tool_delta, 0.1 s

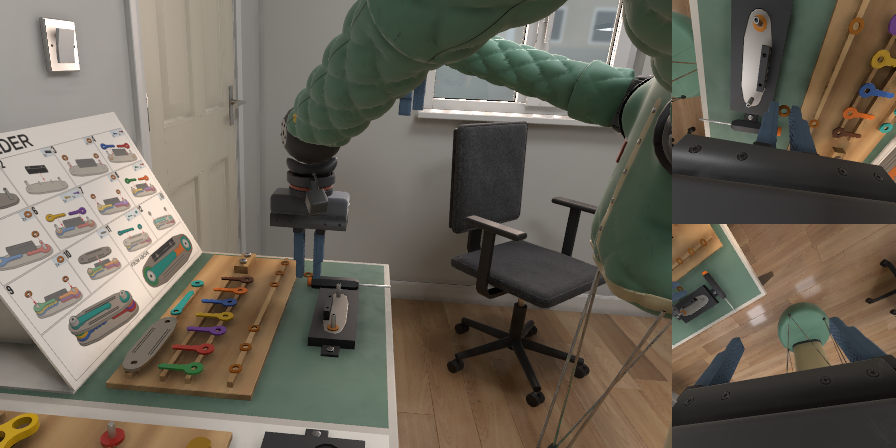R 144 75 916, 0 100 0, 34 0 94, 110. L -30 306 683, 0 100 0, -100 0 9, 15. Base. Camera 1190, 1 32 95, 100 -4 0

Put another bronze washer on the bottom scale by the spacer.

R500500500500500500500 L492463506501500500485 B500500500
